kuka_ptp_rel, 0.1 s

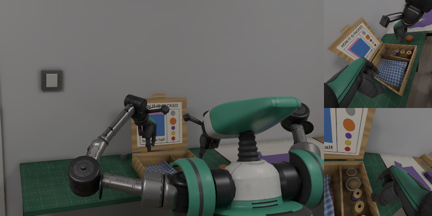R joints 143 28 -104 112 -102 96 -57, 555 -60 879, 13 7 -99, 76 -65 5, 23, tips 15 20 124, 15 73 125, 6 44 74, -10 40 66, -22 39 59. L joints 114 72 -60 118 102 -80 18, 500 197 952, -7 -11 -99, -83 55 0, 22, tips 15 -21 124, 15 -73 125, 7 -43 74, -10 -40 66, -21 -39 60. Torso joints 76. Base. Camera -776 643 1502, 90 -34 -28, -33 -94 8

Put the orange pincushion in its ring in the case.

R: PTP_REL {A1 1.61, A2 4.02, A3 -1.18, A4 2.14, A5 0.19, A6 -2.06, A7 -5.43}
R: GRIP(22.8)
L: PTP_REL {A1 0.10, A2 -0.08, A3 0.04, A4 -0.01, A5 0.00, A6 -0.09, A7 0.08}
